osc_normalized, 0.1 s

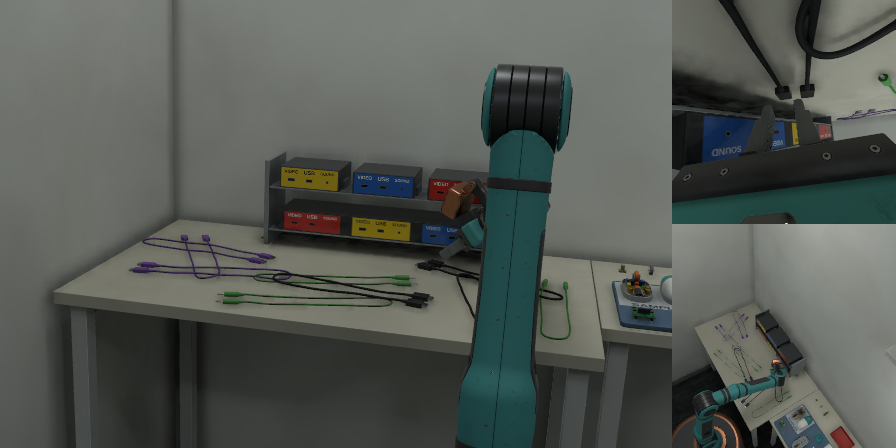R 754 129 43, 40 65 -65, -89 44 -10, 25. Camera -1082 0 565, 95 20 -25, 21 -98 4

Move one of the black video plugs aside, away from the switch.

[0.014, 0.028, -0.024, -0.003, -0.006, 0.004, 0.54]
